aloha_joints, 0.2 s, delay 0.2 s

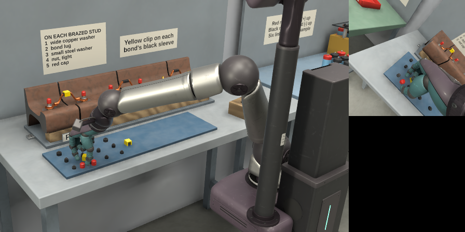R joints -97 36 -53 89 8 38 38, 395 457 840, -1 0 -100, 97 26 -1, 16, tips 15 25 124, 15 69 125, 6 44 74, -10 41 66, -21 40 59. Torso joints 472. Base. Camera -711 1003 1539, 71 -57 -41, -61 -79 4
[-1.701, 0.635, -0.933, 1.558, 0.135, 0.661, 0.656, 0.16, 0.015, 0.025, 0.124, 0.015, 0.069, 0.125, 0.006, 0.044, 0.074, -0.010, 0.041, 0.066, -0.021, 0.040, 0.059, 0.472, 0.000, 0.000, 0.000]

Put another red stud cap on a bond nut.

[-1.692, 0.655, -0.918, 1.579, 0.143, 0.622, 0.661, 0.16, 0.014, 0.025, 0.124, 0.015, 0.069, 0.125, 0.006, 0.044, 0.074, -0.010, 0.041, 0.066, -0.022, 0.040, 0.059, 0.472, 0.000, 0.000, 0.000]
